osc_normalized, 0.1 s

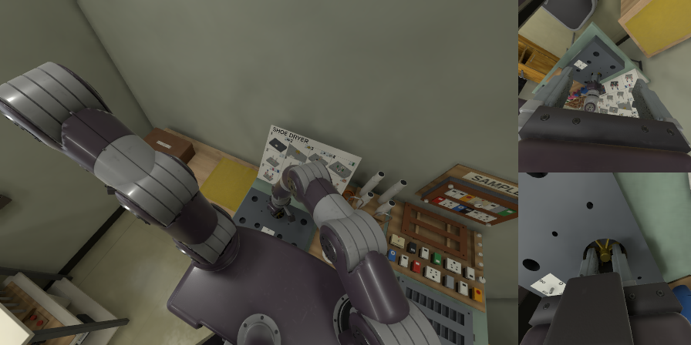R 354 115 54, 1 0 -100, 91 -41 1, 26. L 145 436 353, 25 -37 -90, 82 57 -1, 94. Base. Camera 3 35 967, 47 24 -85, 45 -89 0

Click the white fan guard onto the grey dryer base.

[-0.002, -0.010, 0.035, 0.000, 0.000, 0.000, 0.46, 0.000, 0.000, 0.000, 0.000, 0.000, 0.000, -1.00, 0.000, 0.000, 0.000]
